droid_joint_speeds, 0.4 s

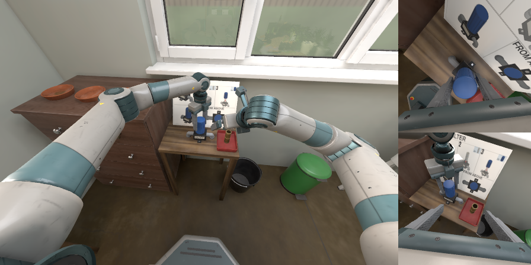R joints 68 32 -62 134 -134 102 67, 592 -87 219, 62 18 -76, 28 -96 0, 128. L joints 85 13 -88 67 -95 89 -74, 721 46 100, 0 0 -100, 78 -62 0, 68. Torso joints 612. Camera 138 6 620, 71 6 -71, 8 -100 0

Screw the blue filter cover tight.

[0.00, 0.00, 0.00, 0.00, 0.00, 0.00, 0.00, 0.00, -0.02, 0.00, 0.05, 0.00, -0.03, 0.03, 2.05, 0.47, 0.000]
